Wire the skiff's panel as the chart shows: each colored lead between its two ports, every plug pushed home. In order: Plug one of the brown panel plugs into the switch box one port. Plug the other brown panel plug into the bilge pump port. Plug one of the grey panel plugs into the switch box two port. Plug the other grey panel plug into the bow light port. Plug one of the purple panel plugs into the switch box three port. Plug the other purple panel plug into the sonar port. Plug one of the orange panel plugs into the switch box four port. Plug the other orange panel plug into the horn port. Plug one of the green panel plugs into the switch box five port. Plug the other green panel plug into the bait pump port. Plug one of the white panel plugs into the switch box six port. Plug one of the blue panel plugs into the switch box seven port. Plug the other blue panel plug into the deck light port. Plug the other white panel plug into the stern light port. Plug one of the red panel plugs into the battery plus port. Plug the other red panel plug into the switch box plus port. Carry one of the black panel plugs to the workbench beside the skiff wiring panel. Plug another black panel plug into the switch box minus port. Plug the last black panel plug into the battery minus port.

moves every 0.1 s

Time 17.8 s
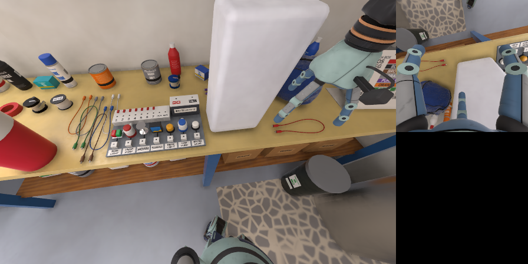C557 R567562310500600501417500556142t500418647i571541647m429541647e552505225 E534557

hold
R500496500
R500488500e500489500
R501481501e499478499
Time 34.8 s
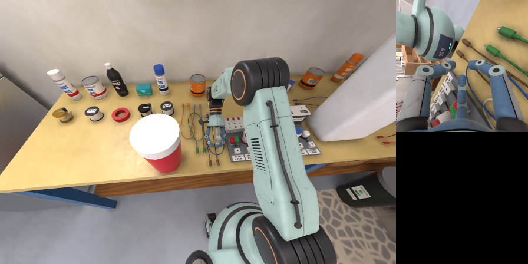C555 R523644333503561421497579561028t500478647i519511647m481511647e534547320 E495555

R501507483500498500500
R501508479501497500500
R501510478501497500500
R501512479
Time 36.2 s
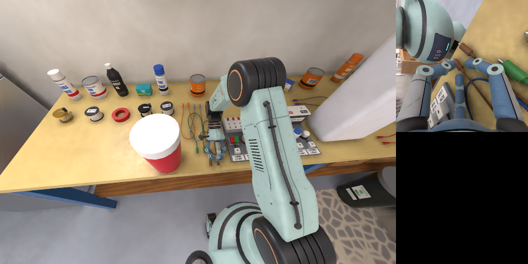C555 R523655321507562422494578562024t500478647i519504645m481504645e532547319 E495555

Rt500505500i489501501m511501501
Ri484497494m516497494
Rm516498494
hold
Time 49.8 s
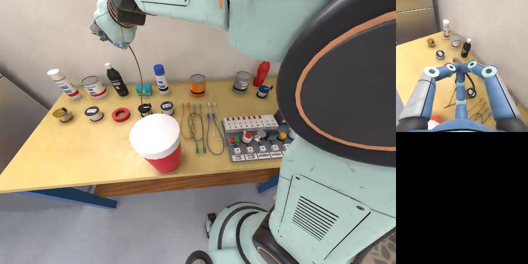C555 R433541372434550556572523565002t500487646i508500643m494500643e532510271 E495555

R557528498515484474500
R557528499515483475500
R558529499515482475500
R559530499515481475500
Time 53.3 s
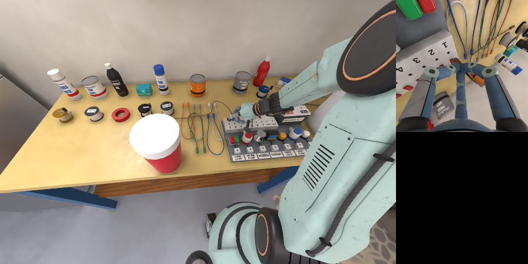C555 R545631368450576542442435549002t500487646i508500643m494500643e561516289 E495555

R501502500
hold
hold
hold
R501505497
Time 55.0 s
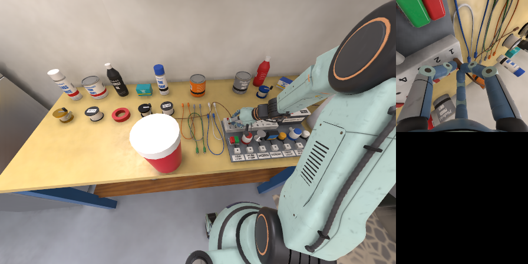C555 R546637368450576543442435548007t500480647i508500643m494501643e562519293 E495555

Rt500504500
hold
hold
R500505500
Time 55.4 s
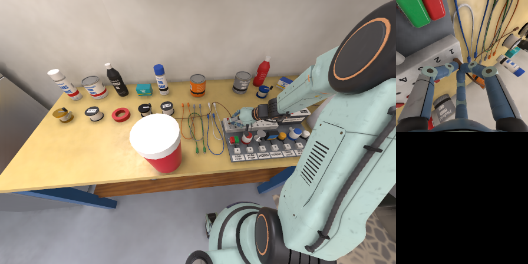C555 R546637368450576543442434548005t500483647i508500643m494501643e562519293 E495555

R500507500
R500509500
R500510501
hold
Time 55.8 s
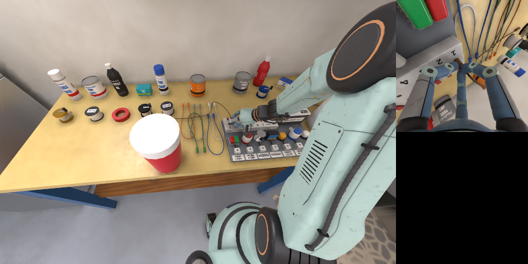C555 R546639368450575543442434548005t500483647i509502643m494502643e563520294 E495555

Rt500501499
hold
hold
hold
Rt500494500i512511504m485510504
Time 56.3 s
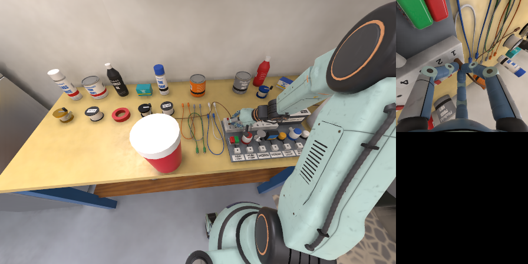C555 R546639368450575543442434548005t500484646i509502643m494502643e563520295 E495555

Ri515513504m482512504
R499504500i517514505m480513505
R500499501i509506502m491506502
R501497500i500499500m501500500
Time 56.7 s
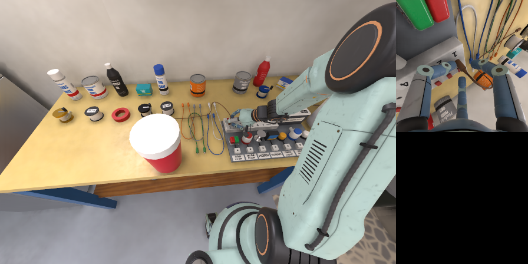C555 R546639368450576542442435549035t500479646i523515647m476514647e563520295 E495555

R501497499m504497499
R502494497i496497499m504497499
R505490496
R508483494500501501500
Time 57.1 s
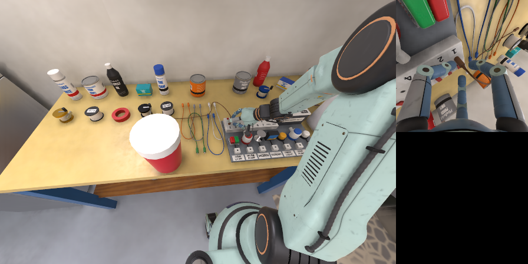C555 R548636367450576542442435549028t500478646i520512646m480511646e563519292 E495555

R510475491498502502500
R509469491494505505500
R504465494491508507500
R495466500486513511500
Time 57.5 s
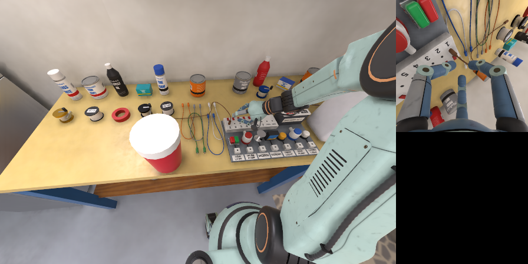C555 R550622364448575540453436561028t500478646i519511646m481511646e562513283 E495555

R485469506481517514500
R475476511479519515500
R469483513478519515500
R465491514477520515500
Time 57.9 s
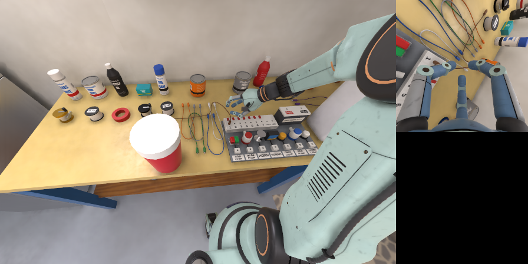C555 R539612368441575532487453587028t500478646i519511646m481511646e559512281 E495555

R463497515477520514500
R463502515476520513500
R463505515476519513500
R463509515476519512500
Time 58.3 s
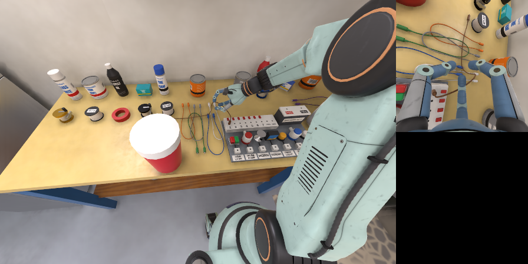C555 R522613374435573523521488597028t500478646i519511646m481511646e555516289 E495555

R463512515475520511500
R464513514475519510500
R464515514474519510500
R466517514474519509500
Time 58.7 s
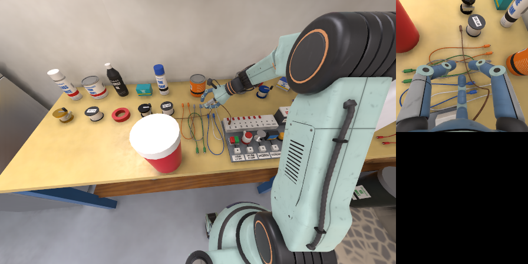C555 R506620380430570514546530584028t500478646i519511646m481511646e551523300 E495555

R466519514474518508500
R467521513473518508500
R468523513473518507500
R471525512473518506500
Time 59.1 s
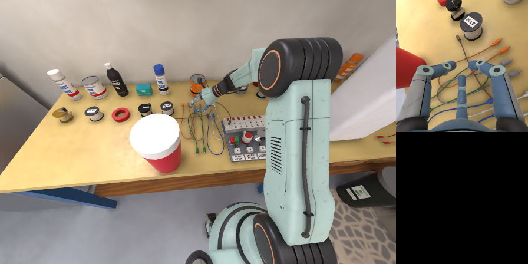C555 R491629386425566505559563550028t500478646i519511646m481511646e545534312 E495555

R473527511472517505500
R478527509474515504500
R483525507478513503500
R489518505485510502500
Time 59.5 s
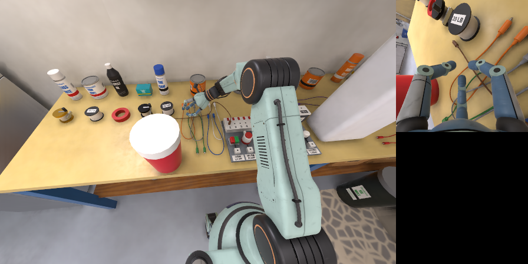C555 R482640389422562497562578510028t500478646i519511646m481511646e541547321 E495555

R494512502491506502500
R498506500496503501500
hold
hold
hold
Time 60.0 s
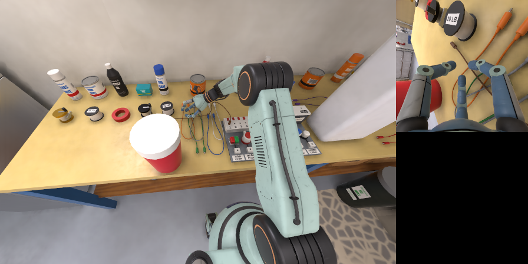C555 R481642390421561497561579504028t500478646i519511646m481511646e540551323 E495555

hold
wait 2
R495501500t500502499i497498499m503499499
R489502499t500511495i486492493m514492493
R482504498500501500500t500502499i497498499m503498499
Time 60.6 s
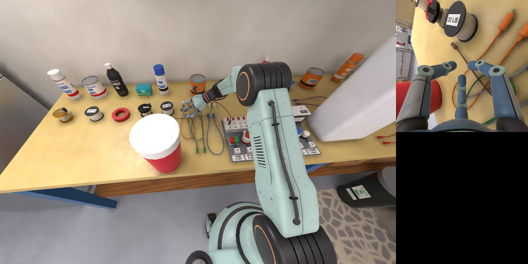C555 R479643389421561497561579504021t500481645i516509645m484509645e539551323 E495555

R477505497500502500500t500511496i486492493m514492493
R475505496500502500500t500497503i504502504m496502504
R474505496500502500500t500503499i495497498m506497498
R475506497500502500500t500494503i507504504m493504504
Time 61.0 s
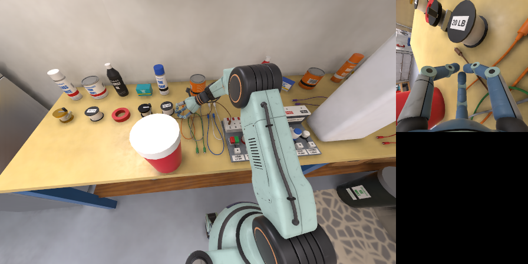C555 R468645388421561499561579502010t500485645i510506644m489506644e533552323 E495555

R475506497500502500500i505503503m495503503
R478506498
R481507500500501500500t500499501
R484509501
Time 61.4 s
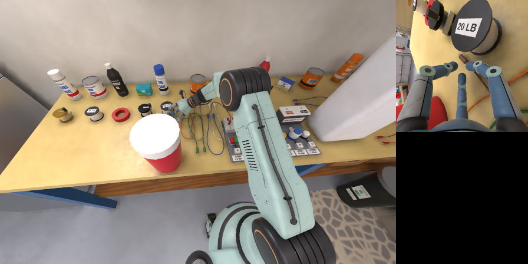C555 R459648387421561500561579500019t500482646i515509647m485509647e528554323 E495555

R487510502
R491512501
R495512500
R498511500
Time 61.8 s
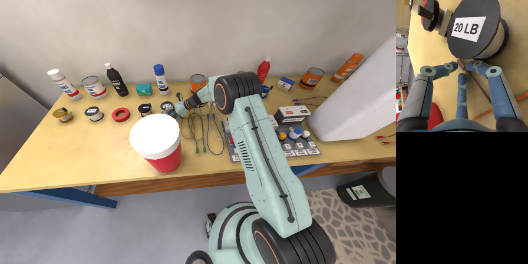C555 R454653388421561500561579500019t500482646i515509647m485509647e525559324 E495555

R500508500
R500506500
R500507500
Rm500504501
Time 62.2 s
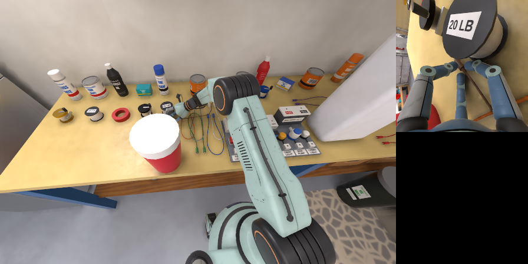C555 R454654388421561501561579500017t500482646i515506646m485506646e525560325 E495555

Ri501505501
Ri502506501m499506501
Ri502507501m499507501
Ri489497499m512498499
Ri483494491m518494490
Ri484494491m516494491
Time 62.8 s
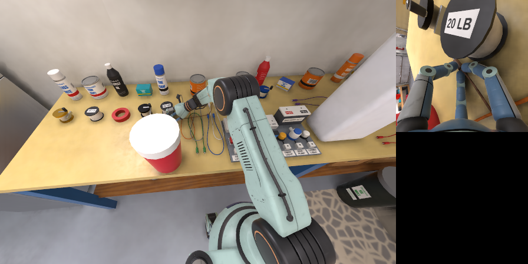C555 R454655388421561500561579500007t500482646i509501644m491501644e525560325 E495555

Ri491499494m509499494
Rt500501500i491502496m509502496
hold
Ri491501496
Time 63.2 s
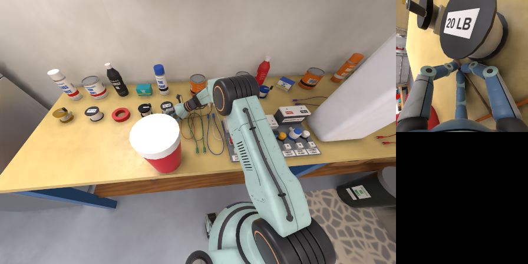C555 R454655388421561501561579500007t500483646i509502643m491502643e525561325 E495555

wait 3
Rt500502500i484494489m517494489
hold
hold
Rt500504500m516496490
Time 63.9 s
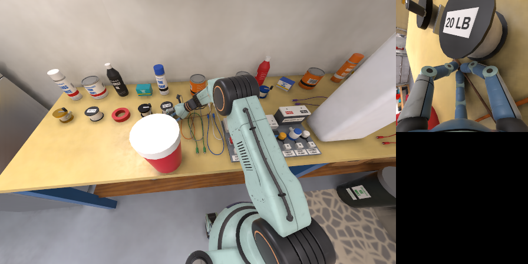C555 R454656388421561500561579500007t500483647i509500642m492500642e525561325 E495555

Rt500506499
Rt500508499
Rt500509497
hold
hold
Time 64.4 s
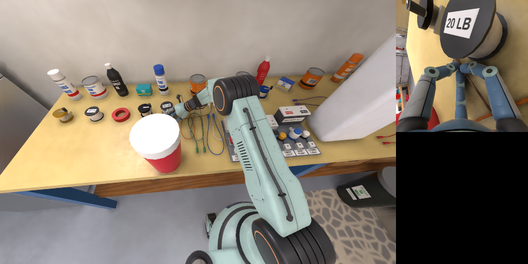C555 R454655388421561501561579500004t500485648i508500642m492500642e525560325 E495555

hold
R500500499
R500498498
R500494496
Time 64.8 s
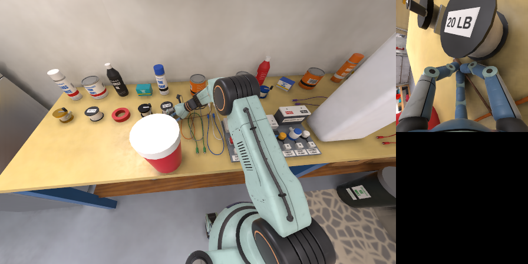C555 R454655387421561500561579500004t500486648i508500642m493500642e525560325 E495555

R501489494
R505483490500500498500
R511478486500500496500
R521471482501500491500
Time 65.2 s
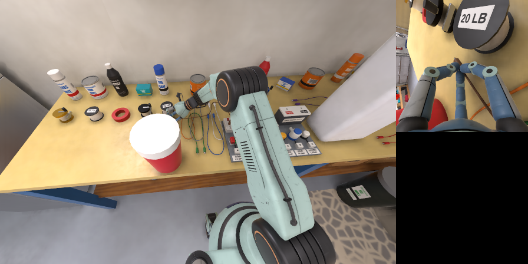C555 R457648383423563501563577500003t500486647i508500642m492500642e526551320 E495555

R531467480501499487500
R542465477501499483500
R548467476501499481500
R552466475501499480500
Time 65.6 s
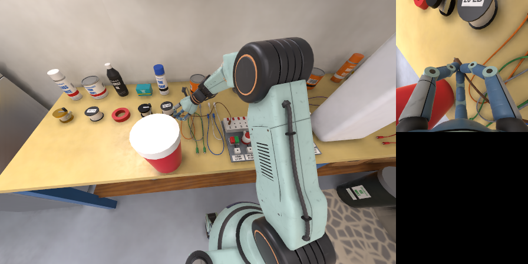C555 R474634374439579502579561502003t500486647i508500642m492500642e533531307 E495555

R553468474501499479500
R554471474501499479500
R554473475501499479500
R555474474500499478500
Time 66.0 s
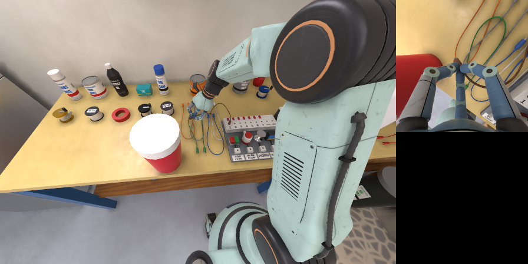C555 R498622362464593504593536504003t500486647i508500642m492500642e540517289 E495555

R556476473500499478500
R557479474500499478500
R557481473500499478500
R558485473500499478500
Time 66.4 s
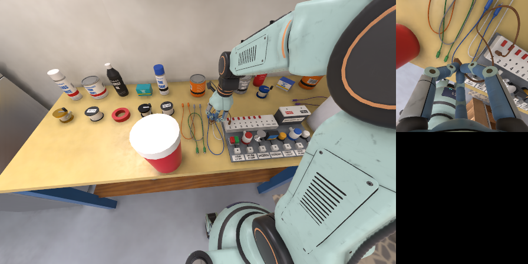C555 R523613351494600505600506505003t500486647i508500642m492500642e545509273 E495555

R558491473500499479500
R558499473500499479500
R556508473499499478500
R551521476499499478500
